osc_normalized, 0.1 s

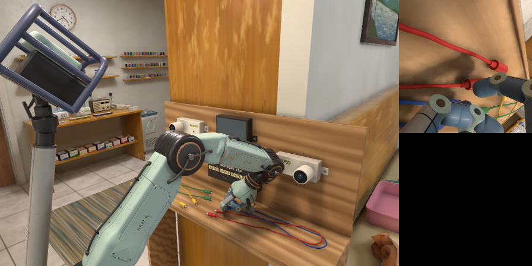R 497 8 857, -19 54 -82, -27 77 58, 27, tips 0 28 102, 16 9 133, -15 9 133. Base. Camera -190 -503 1393, 71 66 -27, 68 -74 -3

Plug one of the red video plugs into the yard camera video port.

[0.001, 0.000, -0.030, 0.004, -0.005, 0.003, 0.63, 0.000, 0.000, 0.000, 0.000, 0.000, 0.000, 0.000, 0.000, 0.000, 0.000, 0.000, 0.000]
